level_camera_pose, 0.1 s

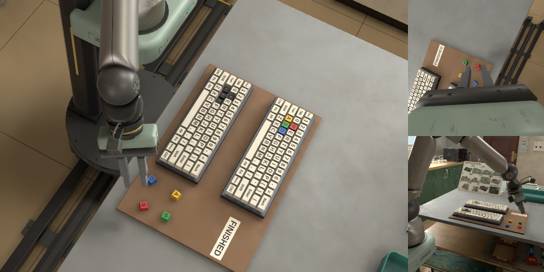R -25 1192 552, 17 87 -46, -98 18 -1, 23. Camera 2166, 8 87 48, 100 -10 0
R494798388517587454402518499023

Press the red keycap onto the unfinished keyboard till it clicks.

R497806386511588454402504483023
